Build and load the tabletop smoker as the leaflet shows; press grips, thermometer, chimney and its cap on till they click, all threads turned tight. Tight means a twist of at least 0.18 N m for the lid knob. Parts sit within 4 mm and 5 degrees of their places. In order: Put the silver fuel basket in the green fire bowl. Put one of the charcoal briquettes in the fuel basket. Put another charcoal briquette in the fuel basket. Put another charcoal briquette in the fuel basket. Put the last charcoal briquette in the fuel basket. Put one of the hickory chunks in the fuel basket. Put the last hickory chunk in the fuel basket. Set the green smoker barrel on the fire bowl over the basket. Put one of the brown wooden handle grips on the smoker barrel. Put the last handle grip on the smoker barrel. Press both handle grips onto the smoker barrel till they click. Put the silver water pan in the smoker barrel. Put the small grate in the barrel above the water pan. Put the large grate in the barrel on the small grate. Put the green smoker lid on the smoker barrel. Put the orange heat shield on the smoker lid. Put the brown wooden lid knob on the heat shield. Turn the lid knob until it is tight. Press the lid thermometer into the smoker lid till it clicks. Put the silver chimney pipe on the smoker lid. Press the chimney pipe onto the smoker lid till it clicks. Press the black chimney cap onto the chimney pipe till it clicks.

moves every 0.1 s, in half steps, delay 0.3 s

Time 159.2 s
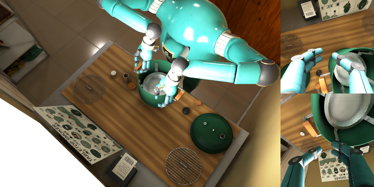C566 R483741395465591479551499414024t500477645i512519646m488518646e448685457 L509742350466592479448500585024t500521646i512480647m488480647e602678346

B490500500
R500500500 B476500500
Ri500501500 B463500499
B459500499
B465500500
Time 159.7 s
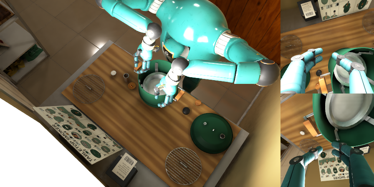C566 R483742395465591479551500414023t500479645i512519646m488520646e449685457 L510742350466592479448500585024t500521646i512480647m488480647e603678347

B481500500
hold
hold
hold
hold
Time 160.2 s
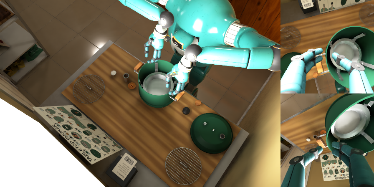C566 R497741410465591478551499414024t500479645i512520646m488520646e461685470 L523741365466591479448500585024t500521646i512480647m488480647e615678360

hold
hold
hold
hold
hold
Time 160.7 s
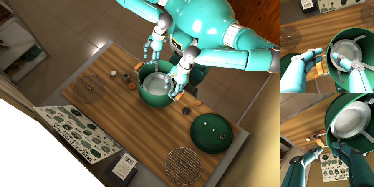C566 R496741408465591479551499414024t500479645i512520646m488520646e460685470 L522741363466592479448500586024t500521646i512480647m488480647e614678359

R504520506 L508518506
R505540509499502502500 L514540508
R504550506 L509548504
R501542503500500500500t500503500i500496500m500496500 L504542502502500501500t500495500i500505500m500505500
R500526500 L499526502t500494500m500506500
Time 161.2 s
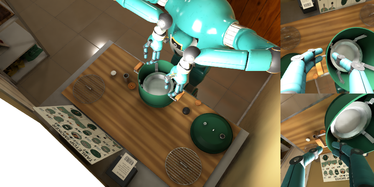C566 R496743409465591479551499414024t500479645i512520646m488520646e460686470 L522743363466592479448500586024t500521646i512480647m488480647e615678359

R502510501t500504500i500495500m500496500 L499510502i500505500
Rt500504500i500495500m500496500 L500502500t500494500i500506500m500506500
Ri500495500m500496500 Lt500494500i500506500m500506500
Rt500504500i500495500m500496500 Lt500494500i500506500m500506500
Ri500495500m500495500 L500500500t500494500i500506500m500506500
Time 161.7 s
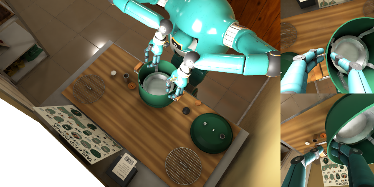C566 R496752409464591479551500414018t500482645i512517646m488517646e459690467 L523752364466592480448499585014t500516646i512484647m488485647e614681357

Rt500504500i500495500m500495500 Lt500494500i500506500m500506500
Rt500504500i500495500m500495500 Lt500499499i500501499m500502499
Rt500504501i500500499m500495500 Lt500487493i500510495m500512494
Rt500504500i500500499m500495500 Lt500475484i500520489m500521488
Rt500504501m500499500 Lt500467476i500526484m500527483
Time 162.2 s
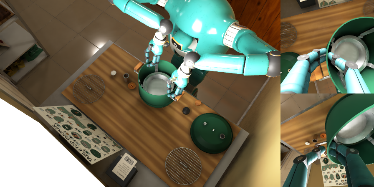C566 R496752409464591479551500414006t500487645i512510647m488511646e459690467 L523752364466592480448499585000t500509646i512492647m488491648e614681357

Rt500505498i500495499m500495498 Lt500468477i500525485
R498498499t500518490i500485494m500484492 L500496500500498500500
R495496496500496500500t500528480i500476487m500475485 L502492501500496500500t500469478m500527485
R495494496t500531477i500474485m500472483 L502490501
Rt500531478i500473485
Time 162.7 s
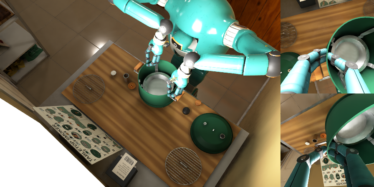C566 R496751409464591479551500414000t500492646i512509646m488508647e459690467 L523752364466592480448499585000t500506644i512494646m488493646e614681357

hold
hold
L500498500
R502498501502500501500t500524485i500480490m500479489 L501500498t500476485i500519490m500521489
R502500501t500509496i500493497m500492497 L501502498t500491496i500507497m500507497
R502504501t500499500i500501500m500501500 L502504501t500501500i500499500m500499500
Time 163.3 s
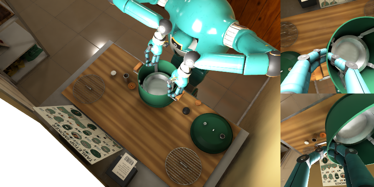C566 R496751409465591478552500415000t500494644i512508646m488507646e459690468 L524751364466592479447500584000t500506644i512494646m488493646e614681357

Rt500498500i500502500m500502500 Lt500502500i500498500m500498500
Rt500497499i500503499m500503499 Lt500503500i500497500m500497500
Rt500497499i500504499m500504499 Lt500503499i500496499m500496499
Rt500489500i500509500m500510500 Lt500510500i500490500m500490500
Rt500491501i500507501 Lm500491500
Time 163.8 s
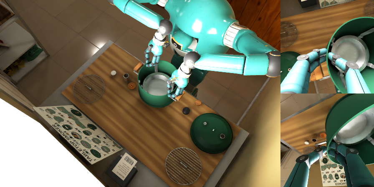C566 R496751409464591479552501415002t500491645i512510646m488509647e459690467 L524752364466592479447500585001t500509645i512491646m488491647e614681357

Rt500493501 Li500493501
Ri500502500
R500486500 L500488500
R500462500t500499500i500501500 L501464498
R494444499499504497500t500500501i500500501m500499500 L506452485504492500500i500501500m500501500e515488511
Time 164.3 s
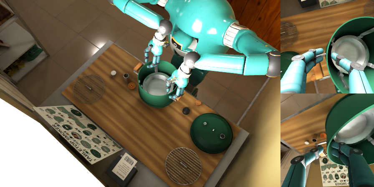C566 R496751409465591479552501415020t500481645i512518646m488518646e459690467 L524752364466592479447499585020t500519645i512482646m488482647e614681357

R482440501498512495500t500501500 L517460461511478500500e525496507
R455454503497518492500t500501500i500499500 L526478435517466501500e529510499
R423478502497524488500 L533492414520456500500e531518494
R399496502497528486500 L537500403522448499500e523520492
R392500503497528486500 L537500403522446499500i500499500e520518493
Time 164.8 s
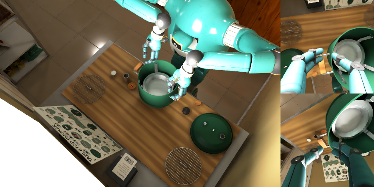C566 R493740409466592480547498412021t500481646i512519647m488518646e459686471 L526743358468593481438495578021t500520645i512482646m488482647e618680358

R393502506497530486500 L539502404520446498500e508516492
R395502507497530488500 L541502404519446497500e501514492
R395508505497530488500 L540510408519444497500e495512491
R395520505497532486500 L536530411518440495500e482510490
R398532504499534487500 L530552419516438494500
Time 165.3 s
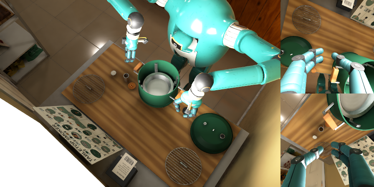C566 R466739410474596485522491403020t500481646i512518647m488518646e451691485 L537743333477596487409483538021t500520645i512482646m488482647e624684356

R404546505501536487500 L526570435516440494500
R414556502501534487500 L523584447514442493500
R422566504501534487500e490532498 L520590454511442494500
R431576503501534487500e491534492 L516592459509444493500
R438584502500534489500e490540487 L515592461509446493500
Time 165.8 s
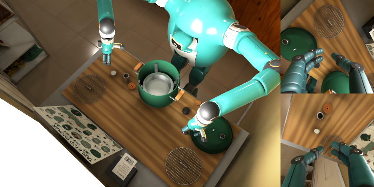C566 R439747412484598491490489401020t500481646i512518647m488518646e446698491 L545756312487599494403486481021t500520645i512482646m488482647e619689353

R445592502502532490500e492546483 L514588462509448493500
R451592503504530491500 L515580465508452492500
R455590503504528491500 L513566471505460493500
R458586501503526493500 L509550478502470494500
R465570500502524494500 L506530487502482496500
